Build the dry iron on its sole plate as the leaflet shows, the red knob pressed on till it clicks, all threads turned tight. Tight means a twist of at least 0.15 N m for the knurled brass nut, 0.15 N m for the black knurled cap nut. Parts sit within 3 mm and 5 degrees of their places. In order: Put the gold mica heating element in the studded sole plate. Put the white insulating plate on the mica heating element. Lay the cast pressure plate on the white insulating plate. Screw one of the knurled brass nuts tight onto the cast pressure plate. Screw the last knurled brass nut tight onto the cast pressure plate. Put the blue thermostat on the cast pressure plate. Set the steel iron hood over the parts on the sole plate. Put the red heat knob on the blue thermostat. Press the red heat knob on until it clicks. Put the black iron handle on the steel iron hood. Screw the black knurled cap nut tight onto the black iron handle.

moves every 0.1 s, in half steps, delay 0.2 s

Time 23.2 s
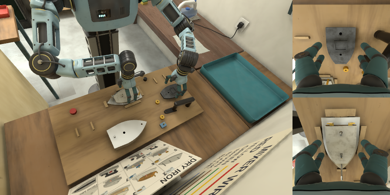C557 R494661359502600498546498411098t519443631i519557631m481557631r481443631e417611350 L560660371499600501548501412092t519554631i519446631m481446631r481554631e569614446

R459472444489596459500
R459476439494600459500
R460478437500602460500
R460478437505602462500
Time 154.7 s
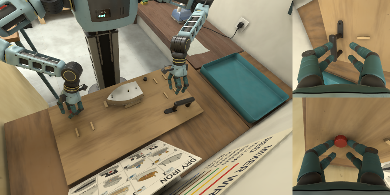C557 R427666329478591464586500449030t519476631i519522631m481520631r481478631e368592359 L557644358516590459468544584038t519527631i519473631m481473631r481527631e581580448

Rt500512496i500480493m500483494r500518494
Rt500516494i500475489m500477490r500523490
R499498502i500476490m500484493r500517493
R499494502t500517494i500475489m500489495r500511495
R499486502m500491496r500509496
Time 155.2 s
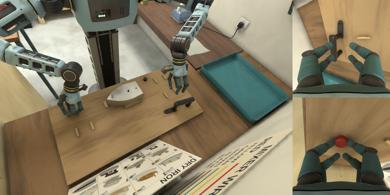C557 R427666329478591464586500449025t519479630i519520631m481507626r481493626e368592359 L557644358516590459468544584038t519527631i519473631m481473631r481527631e581580448

R499476502
R499468502
R501474503
hold
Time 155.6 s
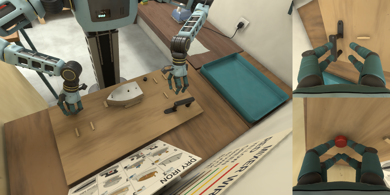C557 R427665328478591464586500449024t519479630i519520630m481506626r481494626e367591360 L557644358516590459468544584038t519527631i519473631m481473631r481527631e581580448

R499494502
hold
hold
hold
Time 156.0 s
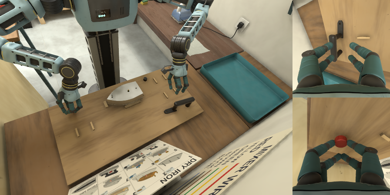C557 R427661329478591464586500449024t519479630i519520630m481506626r481494626e367590360 L557644358516590459468544584038t519527631i519473631m481473631r481527631e581580448

R506480505500498500500
R520460510500496500500
R549444522501488498500
R581444536501480498500
R610450548502472496500
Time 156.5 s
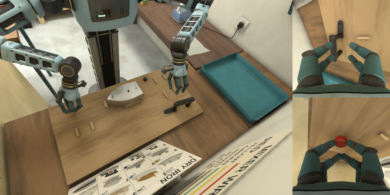C557 R429658329479591464587500450024t519479630i519520630m481506626r481494626e368589359 L557644358516590459468544584038t519527631i519473631m481473631r481527631e581580448

R626460556501468498500
R633468560501466498500
R637476562501466498500e625516446
R639482563501464498500e635488449
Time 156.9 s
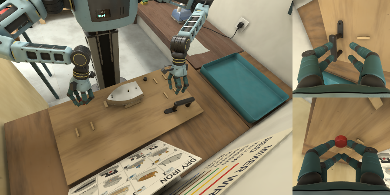C557 R444650336485591462592499462024t519479630i519520630m481506626r481494626e377592353 L557644358516590459468544584038t519527631i519473631m481473631r481527631e581580448

R637486562499464497500e640474458
R635492561499464497500e638468470
R629496560497466496500e634478487
R616502554497470496500
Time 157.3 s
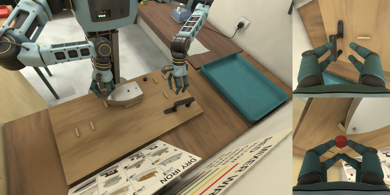C557 R468647345493591460598499481024t519479630i519520630m481506626r481494626e399593344 L557644358516590459468544584038t519527631i519473631m481473631r481527631e581580448

R598506545497474496500
R574512535499480497500
R553514524499486497500
R529512514
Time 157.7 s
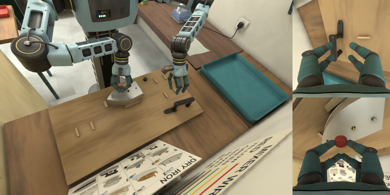C557 R491647355502591458600498501024t519479630i519520630m481506626r481494626e423591343 L557644358516590459468544584038t519527631i519473631m481473631r481527631e581580448

hold
hold
hold
hold
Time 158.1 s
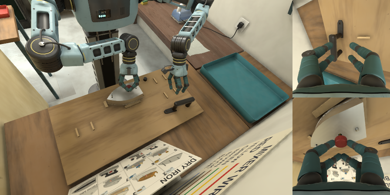C557 R496649357505590458600497505024t519479630i519520630m481506626r481494626e427592344 L557644358516590459468544584038t519527631i519473631m481473631r481527631e581580448

hold
hold
R496500500
hold
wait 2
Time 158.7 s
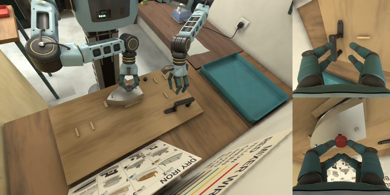C557 R496649357505590458600497505024t519479630i519520630m481506626r481494626e427592344 L557644358516590459468544584038t519527631i519473631m481473631r481527631e581580448

hold
R497500501
R496504500499500502500
R496506500
R497508501
R499510502
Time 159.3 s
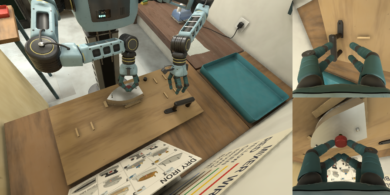C557 R495650357504590457600498505024t519479630i519520630m481506626r481494626e427592344 L557644358516590459468544584038t519527631i519473631m481473631r481527631e581580448

R499512502
R497514501
R496516503
R496514503
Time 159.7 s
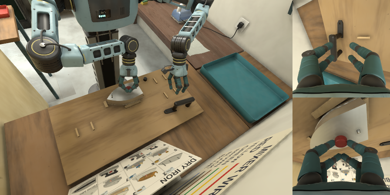C557 R496652357504590457600498505024t519479630i519520630m481506626r481494626e427592344 L557644358516590459468544584038t519527631i519473631m481473631r481527631e581580448

R497512501
R499506502
Rt500515495i500474489
hold
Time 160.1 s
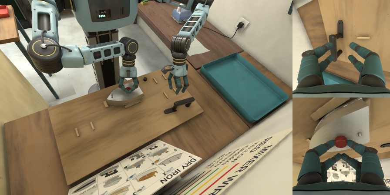C557 R495653357504590457600498505024t519479630i519520630m481506626r481494626e427593345 L557644358516590459468544584038t519527631i519473631m481473631r481527631e581580448

hold
Rt500508498i500486496m500495498r500505498
Rt500501500i500501500m500501500r500501500
Rt500498500i500502500m500502500r500498500
R498504499t500496500i500504500m500504500r500496500
Rt500493500i500506500m500512502r500487502
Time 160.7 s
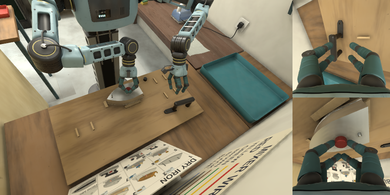C557 R495654357504590458600498505026t519479630i519521631m481507626r481494627e427593345 L557644358516590459468544584038t519527631i519473631m481473631r481527631e581580448

Rt500492500i500507500m500515503r500484503
Rt500491501i500503500m500514504r500485504
Rt500493501m500510503r500490503
Rt500495501m500506502r500494502
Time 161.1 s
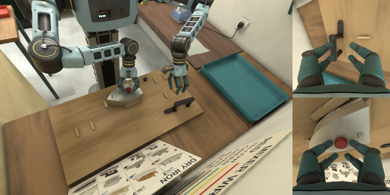C557 R495654357504590457600498505039t519472630i519527631m481518628r481481629e427593345 L557644358516590459468544584038t519527631i519473631m481473631r481527631e581580448

Rm500504501r500496501
hold
Rt500499501m500502500
hold
Rt500500501
R498500499t500501500
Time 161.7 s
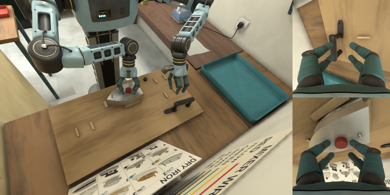C557 R495654357504590457600498505044t519467631i519527631m481527631r481473631e427593345 L557644358516590459468544584038t519527631i519473631m481473631r481527631e581580448

R499490497500500500500
R498478495499500502500t500505500i500496500m500496500r500504500
R497472496t500506500
R497476501r500503500e504480497
R497484501t500503499i500497500m500497500r500504499
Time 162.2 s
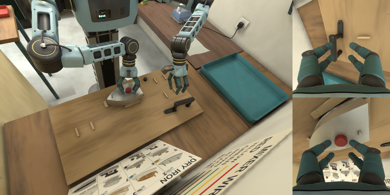C557 R496652356503590457600499505039t519470632i519526631m481526631r481474631e427593344 L557644358516590459468544584038t519527631i519473631m481473631r481527631e581580448

Rt500509497i500487496m500487496r500513496
Rt500505499i500495499m500495499r500506499
Rt500509498i500488497m500488497r500512497
Rt500502501i500500502m500499502r500501502
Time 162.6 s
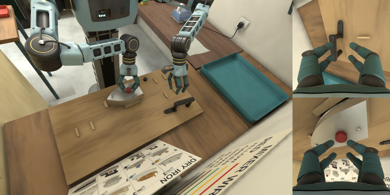C557 R495649356503590457600499505024t519478630i519518629m481518630r481482630e427590344 L557644358516590459468544584038t519527631i519473631m481473631r481527631e581580448

Rt500502501i500500502r500501502
Rt500501501i500500502m500500502r500500502
Rt500503501i500498501m500497501r500503501
Rt500504500i500496500m500496500r500504500
Rt500504500i500496500m500495500r500505500
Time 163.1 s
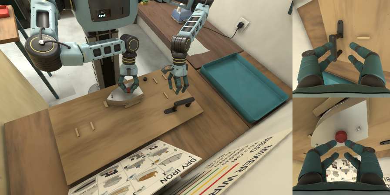C557 R495649356503590457600499505017t519482631i519516631m481515631r481486631e427590344 L557644358516590459468544584038t519527631i519473631m481473631r481527631e581580448

Rt500505500i500496500m500495500r500505500
Rt500504500i500496500m500495500r500505500
Rt500504500i500496500m500495500r500505500
Rt500505500i500496500m500495500
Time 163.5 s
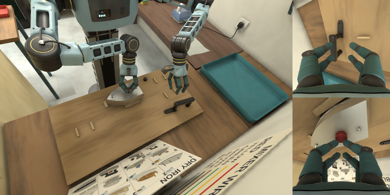C557 R495649356503590457600499505008t519487631i519511631m481510631r481491631e427590344 L557644358516590459468544584038t519527631i519473631m481473631r481527631e581580448

Ri500496500
Rt500504500i500496500
R499502502t500504498i500493497m500491496r500510496
R499504502t500512494i500482490m500480489r500521489
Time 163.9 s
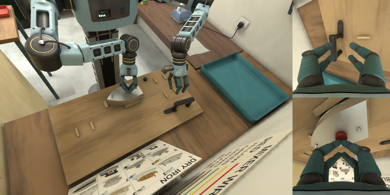C557 R495649356503590457600499505000t519492631i519507631m481507632r481493632e427590344 L557644358516590459468544584038t519527631i519473631m481473631r481527631e581580448

R497510501t500507497i500489495m500487494r500513494
R497514501t500502499i500496498m500493497r500507497
R497516501m500494497r500505497
R497522501t500508496i500486493m500483491r500516491
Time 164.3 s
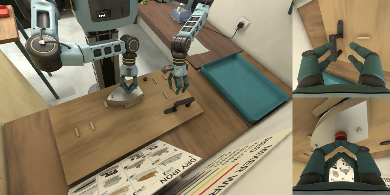C557 R496650356503590457600499505000t518494630i519505630m481506631r481495632e427590344 L557644358516590459468544584038t519527631i519473631m481473631r481527631e581580448

R497526501t500515492i500476486m500473483r500527483
R497528501t500519489i500471481m500468478r500532478
R498530499i500472482m500469479r500531479
R496532498t501518490
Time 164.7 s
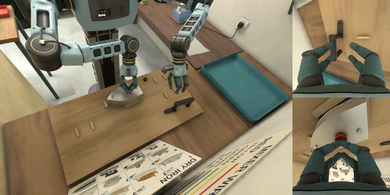C557 R496651357503590457600499505000t518494629i519505629m481505631r481495631e427591344 L557643358516590459468544584038t519527631i519473631m481473631r481527631e581580448

hold
R496530498
R496520498
R496508500
R496494500
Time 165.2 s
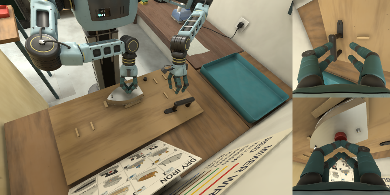C557 R496651357504591458600498505000t518494629i519504629m481505631r481495631e427591344 L557644358516590459468544584038t519527631i519473631m481473631r481527631e581580448

R496480500
R496470500
R496464503
hold
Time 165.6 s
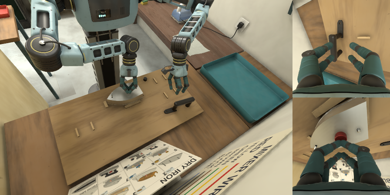C557 R496649356503591458600499505000t519495629i519504630m481505631r481495631e427589344 L558644358516590459468544584038t519527631i519473631m481473631r481527631e581580448

R499488502
R500496500
hold
hold
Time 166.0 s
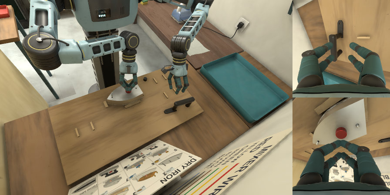C557 R495646357503590457600499505000t519494629i519504630m481505631r481495631e427588344 L557643358516590459468544584038t519527631i519473631m481473631r481527631e581580448

Rt500513494i500480488m500477486r500523486
R489496495503502495500t500509495i500484490m500481488r500519488 L502500492502500501500
R477492484511508483500t500497499i500499497m500497495r500503495 L509502473504500502500
R453486465518516469500t500484501i500516501m500515499r500485499 L515506452507500504500
R427484445526528457500t500480502i500523502m500522501r500478501 L521508436510500503500
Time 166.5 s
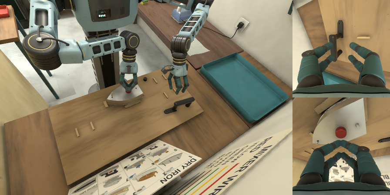C557 R495645356503590457600499505000t519494630i519504630m481505631r481495631e427588344 L558644358516590459468544584038t519527631i519473631m481473631r481527631e581580448

R404482428528538453500i500520503r500480502 L521512436512502504500
R392482417522548460500t500492501i500511501m500512501r500488501 L517516448
R385484413516556472500t500498500m500504500r500496500 L512516468505500503500
R384488411508562484500 L505510485502500501500
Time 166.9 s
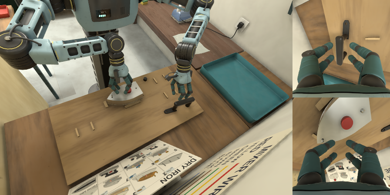C557 R486643349518593468597478490030t519476631i519522631m481522631r481478631e403588342 L561645349514592464467538586038t519527631i519473631m481473631r481527631e578581440

R386494414504562491500t500501500
R390498416502560492500i500499500m500499500r500501500
R404506428502552492500
R424512442502540492500
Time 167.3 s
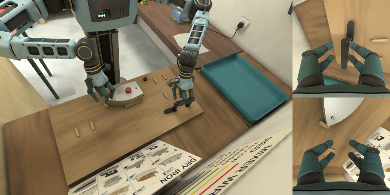C557 R464641332519592467582466454035t519474631i519526631m481526631r481474631e375585352 L562647344512593467467536587038t519527631i519473631m481473631r481527631e576582435

R450514462501526494500t500501500m500499500r500501500
R474510480
R491504496501506498500
hold
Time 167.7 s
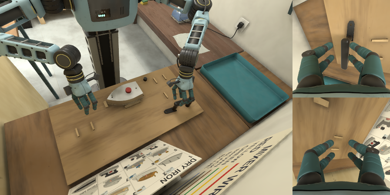C557 R452643322516592464568463436034t519475631i519525631m481525631r481475631e368583357 L562647344512593466467536587038t519527631i519473631m481473631r481527631e576582435

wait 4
L501500503
R503500504 L503500504
hold
hold
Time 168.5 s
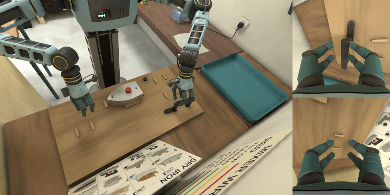C557 R451643322516592465567463435033t519476631i519525631m481525631r481475631e368583358 L562647344513593466467536587038t519527631i519473631m481473631r481527631e576582435

hold
R499498502
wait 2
L500506504
L502514505
L504526506
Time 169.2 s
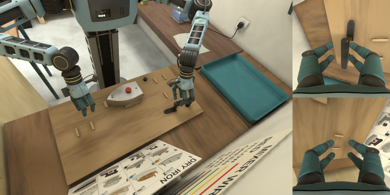C557 R451643322516592465567463435033t519476631i519525631m481525631r481475631e368584357 L563648344513593466467536587038t519527631i519473631m481473631r481527631e576582435

L502532505
L500532504
L498528504
L499516502
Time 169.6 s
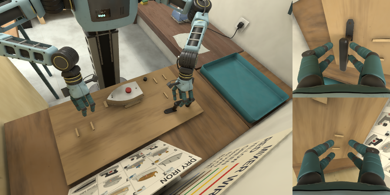C557 R451643322516592465567463435033t519476631i519525631m481525631r481475631e368584357 L563651345513593466467536587038t519527631i519473631m481473631r481527631e576583436

hold
hold
Lt500495500i500504500m500504500r500495500
hold
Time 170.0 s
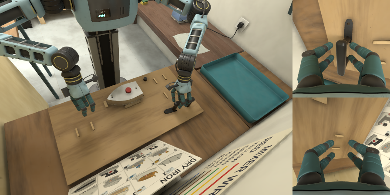C557 R451643322516592465567463435033t519476631i519525631m481525631r481475631e368584357 L563655345512593466467536587038t519527631i519473631m481473631r481527631e576585435

Li500504500m500504500r500495500
Lt500495500i500504500m500504500r500495500
Li500504500m500504500r500495500
Lt500496500i500504500m500504500r500495500
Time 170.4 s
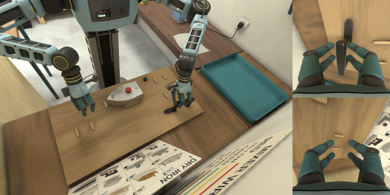C557 R451643322516592465567463435033t519476631i519525631m481525631r481475631e368584357 L563655345512593466467536587030t519523631i519476631m481477631r481523631e576585435

Lt500496499i500507498m500507498r500493498
Lt500486495i500522492m500522492r500479491
Lt500478489i500535482m500535482r500466481
Lt500476487i500536479m500537479r500463478
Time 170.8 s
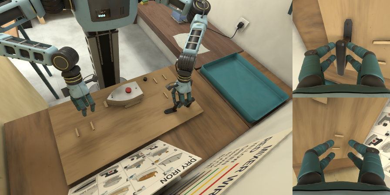C557 R451643322516592465567463435033t519476631i519525631m481525631r481475631e368584357 L563655345513593466467536587025t519520631i519478631m481478631r481520631e576585435

Lt500476488i500535480m500535480
L501492503t500477489
L501484503i500534481
L501468503
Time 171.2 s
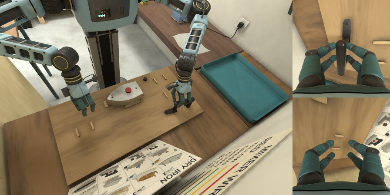C557 R451643322516592465567463435033t519476631i519525631m481525631r481475631e368584357 L563655345513593467467536587020t519518630i519481630m481481630r481518631e576585435

L499460502
L499464502
hold
hold
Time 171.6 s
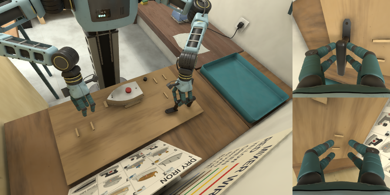C557 R452643322516592465567463435033t519476631i519525631m481525631r481475631e368584357 L563650345512593466467536587020t519518630i519481630m481481630r481518631e576583436

hold
hold
hold
L484486505500498500500
L465476507
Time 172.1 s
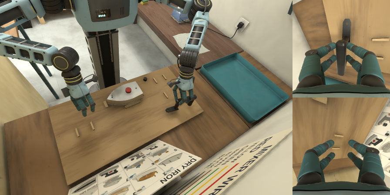C557 R452643322516592465567463435033t519476631i519525631m481525631r481475631e368584357 L563649345512593466467536587020t519518630i519481630m481481630r481518631e576582436

L431466513502496501500e494480486
L402466518502496501500e486478470
L375468522504494500500
L360468524504494500500
